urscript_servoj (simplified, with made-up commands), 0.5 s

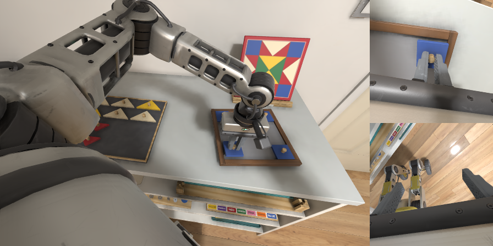R joints -8 106 33 133 -61 97 -129, 274 -296 1059, 0 0 -100, 0 -100 0, 110. L joints 96 30 -111 105 -90 71 -73, 411 100 854, 0 0 -100, -54 84 0, 12. Torso joints 382. Base. Head 39 47. Camera 102 50 1254, 53 43 -74, 63 -78 0
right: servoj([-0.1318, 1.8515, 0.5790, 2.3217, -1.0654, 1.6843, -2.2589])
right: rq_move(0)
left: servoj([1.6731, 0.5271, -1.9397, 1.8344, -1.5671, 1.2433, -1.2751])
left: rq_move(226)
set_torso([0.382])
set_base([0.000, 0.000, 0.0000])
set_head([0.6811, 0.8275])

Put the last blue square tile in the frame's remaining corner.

left: servoj([1.6392, 0.5213, -1.9585, 1.8307, -1.6053, 1.2146, -1.2603])
left: rq_move(254)
set_base([0.000, 0.000, -0.0001])
set_head([0.6798, 0.8276])
